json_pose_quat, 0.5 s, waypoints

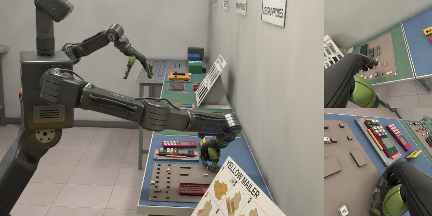R 581 -221 885, 0 -1 -100, -11 99 -1, 2, tips 18 34 106, 19 58 108, 6 44 68, -10 40 60, -21 40 55. L 448 305 1144, 0 0 -100, -100 0 0, 96, tips 15 12 123, 21 -106 124, 4 -106 125, -13 -107 122, -28 -104 102. Base. Camera -83 -1639 1505, 31 92 -24, 95 -31 3
{"right": {"position": [0.581, -0.221, 0.885], "rotation": [0.000, 0.057, -0.998, 0.004], "gripper": 0.002, "thumb": [0.018, 0.034, 0.106], "index": [0.019, 0.058, 0.108], "middle": [0.006, 0.044, 0.068], "ring": [-0.010, 0.040, 0.060], "little": [-0.021, 0.040, 0.055]}, "left": {"position": [0.448, 0.305, 1.144], "rotation": [0.000, 0.707, -0.707, -0.001], "gripper": 0.096, "thumb": [0.015, 0.012, 0.123], "index": [0.021, -0.106, 0.124], "middle": [0.004, -0.106, 0.125], "ring": [-0.013, -0.107, 0.122], "little": [-0.028, -0.104, 0.102]}, "base": [0.000, 0.000, 0.000]}

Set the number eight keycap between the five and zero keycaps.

{"right": {"position": [0.581, -0.222, 0.905], "gripper": 0.000, "thumb": [0.018, 0.038, 0.104], "index": [0.019, 0.054, 0.106], "middle": [0.006, 0.045, 0.065], "ring": [-0.010, 0.041, 0.058], "little": [-0.021, 0.041, 0.052]}}
